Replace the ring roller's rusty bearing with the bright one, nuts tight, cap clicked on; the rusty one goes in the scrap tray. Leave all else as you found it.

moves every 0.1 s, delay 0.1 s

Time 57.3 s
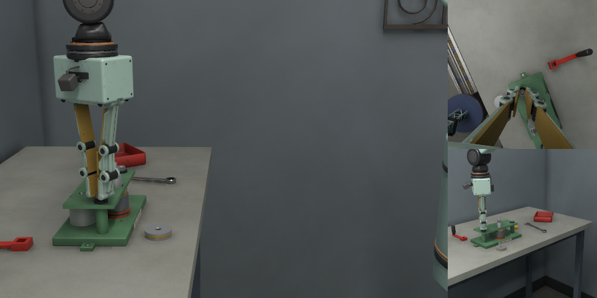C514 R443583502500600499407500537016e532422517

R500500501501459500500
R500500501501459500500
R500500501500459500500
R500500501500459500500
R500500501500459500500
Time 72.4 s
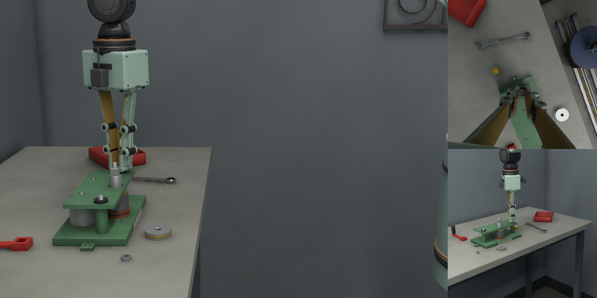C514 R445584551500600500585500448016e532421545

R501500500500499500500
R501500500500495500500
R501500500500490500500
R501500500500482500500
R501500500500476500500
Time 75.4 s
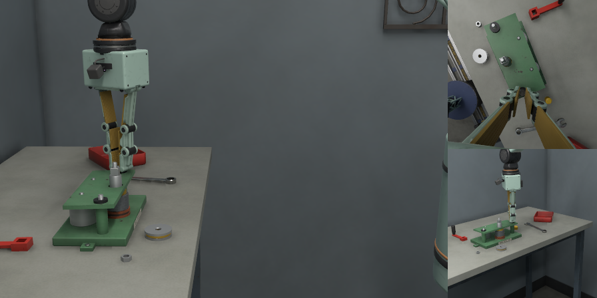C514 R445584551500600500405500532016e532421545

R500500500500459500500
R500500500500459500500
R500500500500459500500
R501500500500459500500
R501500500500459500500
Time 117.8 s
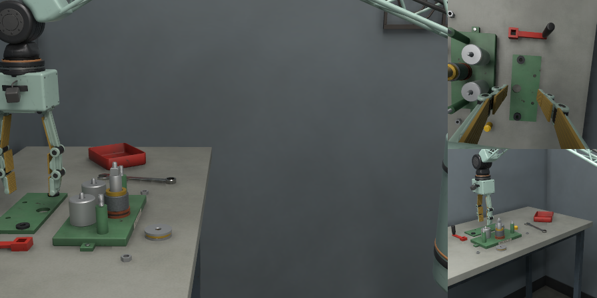C514 R402589538499600500402499519071e509454538

R542470489500537499500
R544474489500539498500
R545477489499540498500
R544477488499540498500
R544476488499539497500
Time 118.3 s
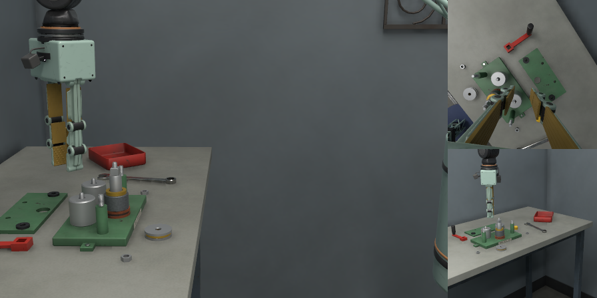C514 R425575532497600500440498580046e527427534

R544477488500539497500
R540481490500536497500
R535486491499531497500
R525502493499523497500
R515521496500514497500
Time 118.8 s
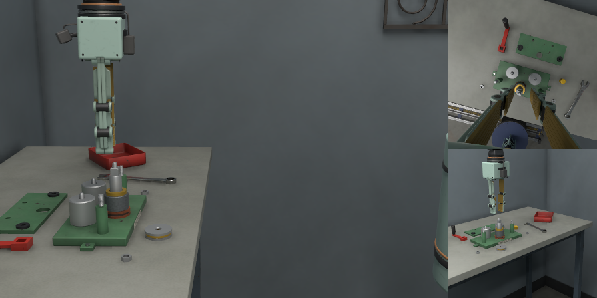C514 R444567527498600500496500600046e540412531

R507535498500507498500
R502541499
R501533500
R499523500
R500511500500500500467
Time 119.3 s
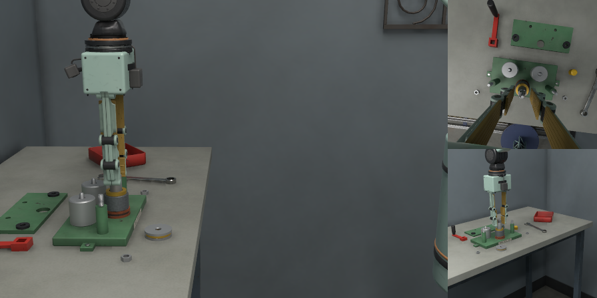C514 R446584526500600500503500600046e533420531

hold
hold
hold
hold
hold
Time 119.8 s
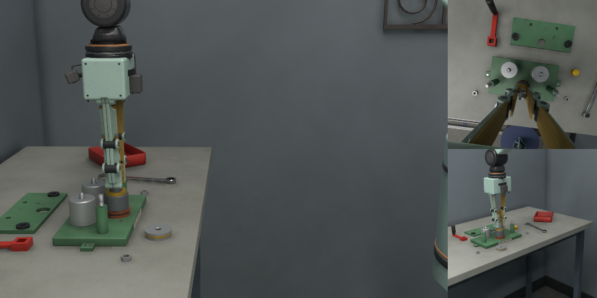C514 R446585526500600500503500600024e532420530

hold
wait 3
R500493500
R500484500
R500469500
R500457500
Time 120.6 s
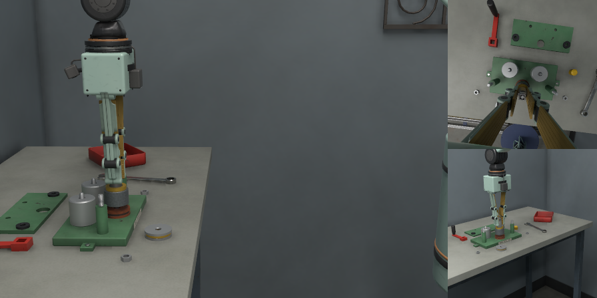C514 R446579526500600500503500600024e535417531

R501453500
R500455500
R499458499
R498461496
R493473487
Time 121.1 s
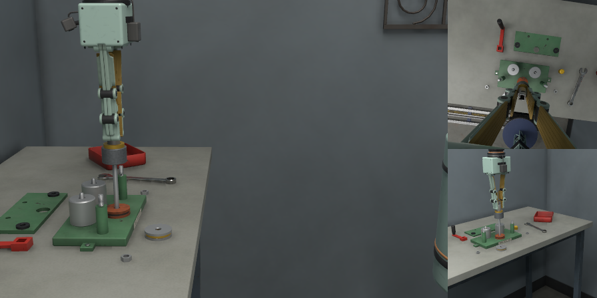C514 R446556526500600500503500600024e545407531

R488490476
R483507468
R482518464
R481524462
R480525460
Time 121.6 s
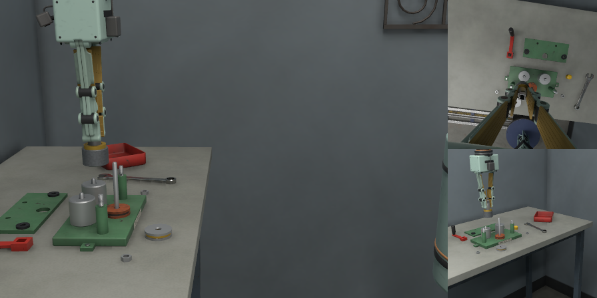C514 R437561509501600501503499600024e537416521

R480525460
R480525460
R480525460
R480525461
R482531465
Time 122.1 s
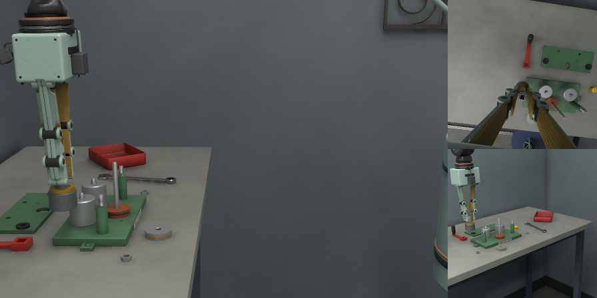C514 R426575488501600501503499600024e526432508

R485535471
R491535482
R497529492
R499519499
R500510501
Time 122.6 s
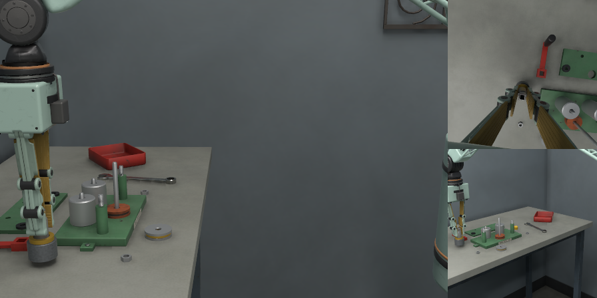C514 R422592479500600501503499600024e519444502

R500502501
R500501501500500500517
hold
hold
hold
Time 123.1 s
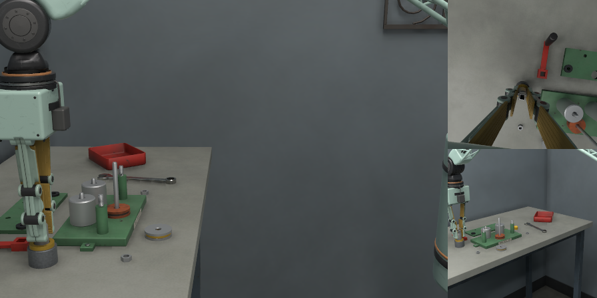C514 R422593479500600500503500600036e518445503

hold
hold
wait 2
R500493500
R500484500
R501471500
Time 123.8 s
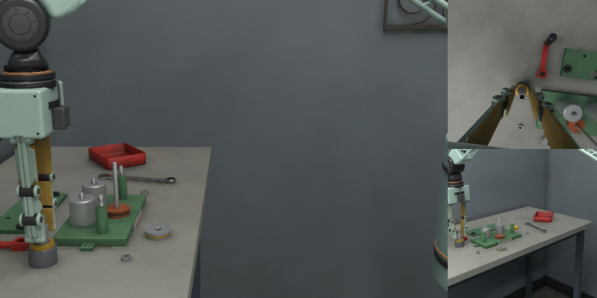C514 R422590479500600500503500600041e519443503

R502464502500500500530
R506465511
R511472523
R516481534
R521487541
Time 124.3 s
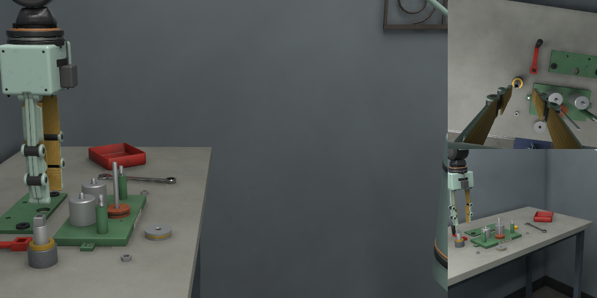C514 R426574488499600500503500600072e527430509

R523490545
R523490546
R523489546
R523489546
R521490543
